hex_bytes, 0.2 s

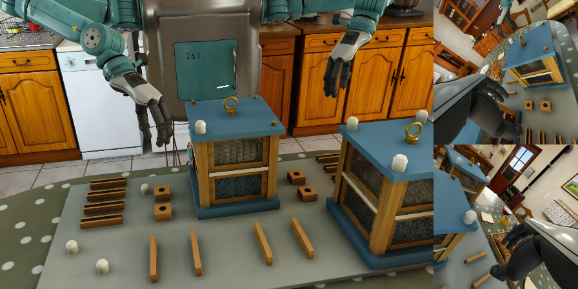R -136 329 645, 12 98 -13, 66 -18 -73, 46, tips 15 16 124, 21 77 125, 4 77 126. L 297 306 848, 0 100 0, 65 0 76, 60, tips 15 -9 125, 21 -84 126, 4 -84 125. Base. Camera 591, -1 48 88, 100 3 0

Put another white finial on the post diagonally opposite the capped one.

61D6FB94B8827C49748498008008008008008008008008008008008008008008005E8800800800800800800800800800800800800
